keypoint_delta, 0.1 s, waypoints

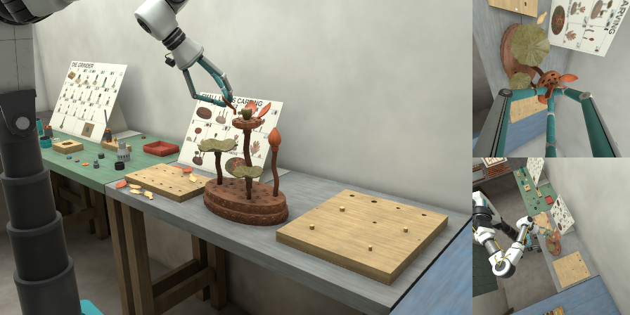R -31 213 1179, 59 78 21, 73 -63 27, 3, tips 0 -16 198, 4 1 199, -4 1 199. Base. Camera 543, -1 31 95, 100 4 0

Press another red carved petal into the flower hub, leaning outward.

R500505500495506496508495501t500511496i482490491m518491491 B500500500
